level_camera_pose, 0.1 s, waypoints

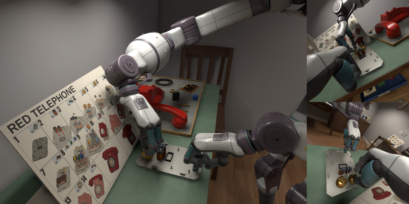R -12 441 574, 3 100 -5, 52 -6 -86, 19, tips 21 38 153, 34 77 154, 9 78 154. L 138 479 517, -25 96 9, 92 27 -28, 0, tips 29 -54 100, 26 -60 154, 8 -54 93. Base. Camera 503, 0 44 90, 100 -1 0
R497610394503600495552494414019t500500500i500500500m500500500 L534620379475596509592527472000t500500500i500500500m500500500 B500500500

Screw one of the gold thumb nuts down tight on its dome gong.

R496612395503600496551495414019i499500500 L534621379475597508592526472000i500499500
